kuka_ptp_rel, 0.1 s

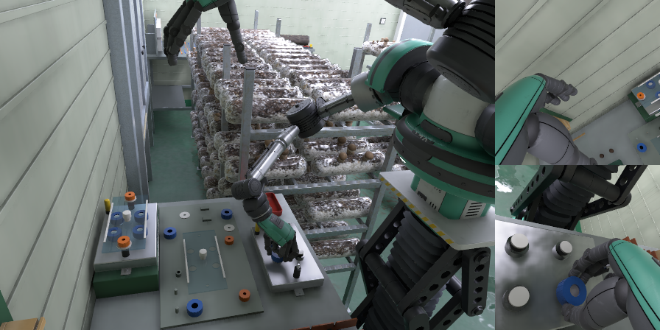R joints 45 38 -74 86 92 -84 -108, 325 -124 56, 0 0 -100, -85 53 0, 31, tips 14 23 125, 24 69 126, 6 69 125, -10 40 64, -21 39 58. L joints 120 6 -85 62 -98 91 -124, 534 -49 604, 0 0 -100, -100 0 0, 96, tips 15 12 123, 21 -106 124, 4 -106 125, -13 -107 122, -28 -104 102. Torso joints 450. Base. Camera 603 526 720, -22 -85 -48, -97 22 6

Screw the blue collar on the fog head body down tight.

R: PTP_REL {A1 -2.91, A2 3.57, A3 1.74, A4 3.72, A5 -0.31, A6 7.68, A7 9.04}
R: GRIP(16.1)
R: SET_thumb({thumb_x 0.1, thumb_y 1.0, thumb_z -0.1})
R: SET_index({index_x -0.2, index_y -1.3, index_z -0.2})
R: SET_ring({ring_x 0.0, ring_y 0.0, ring_z -1.7})
R: SET_little({little_x 0.0, little_y 0.5, little_z -1.7})
L: PTP_REL {A1 -0.02, A2 0.13, A3 0.01, A4 0.10, A5 0.00, A6 -0.02, A7 -0.01}
